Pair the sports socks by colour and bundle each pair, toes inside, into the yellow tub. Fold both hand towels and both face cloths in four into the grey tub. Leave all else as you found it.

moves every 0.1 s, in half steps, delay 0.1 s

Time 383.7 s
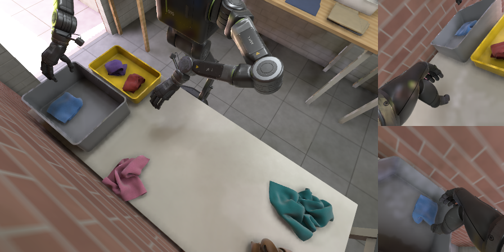C565 R369671390491599488441485421068t515505624i521588626m504588625r487588621l473587610e381602490 L480685369487599493585515550050t515486624i521421625m504421625r487420622l473418610e573612349

R475540491498490501500t500495500i500505500m500505500r500505500l499507498
R476540489497490502500t500497500i500502500m500503500r500503500
R477540490497492502500t500495500i500504500m500505500r500505500l499505498
R480538491497492502500t500497500m500503500r500503500l500503499
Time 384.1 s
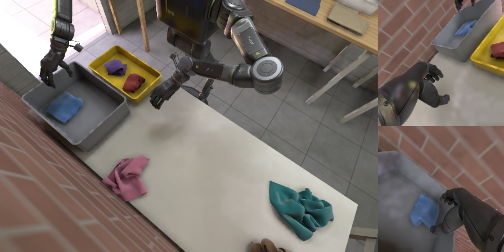C565 R363680387490599486447483417077t515501624i521593626m504593625r488593622l472594607e381606488 L480685369487599493585515550050t515486624i521421625m504421625r487420622l473418610e573612349

R483536491496494501500t500495500i500505500m500505500r500505500l500504498
R483536491496494501500t500497500m500503500r500503500
R483536491497494502500t500495500i500505500m500505500r500505500l500504498e502516483
R484536492t500497500i500503500m500503500r500503500
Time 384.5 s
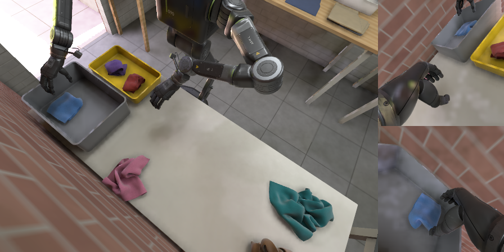C565 R359688385491598483451481415088t515495624i521598626m504598625r488599622l473597606e381611485 L480685369487599493585515550050t515486624i521421625m504421625r487420622l473418610e573612349

R488534492498496501500t501496499i500504499m500505500r500505500l499506497
R489536493498496501500
R491532492t500496499i500504499m500505500r500505500l500504498
R492534493
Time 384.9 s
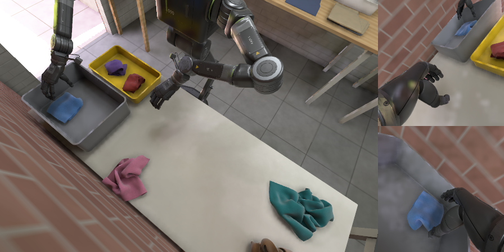C565 R356696383490598482454480413096t515491624i521603625m504604625r488604622l472603603e381615481 L480685369487599493585515550050t515486624i521421625m504421625r487420622l473418610e572611349

R492536493
R495538494
R495540494
R497538492
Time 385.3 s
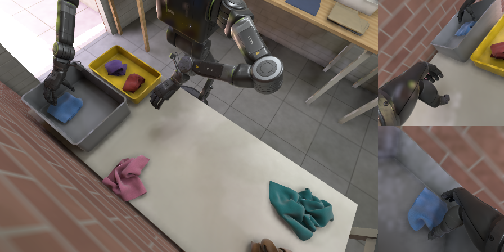C565 R355704381490598482454480414096t515488623i521605624m504606625r487607622l472604602e382621477 L480685369487599493585515550050t515486624i521421625m504421625r487420622l473418610e572611349

R496538495
R496532495
R498524497
R499514498
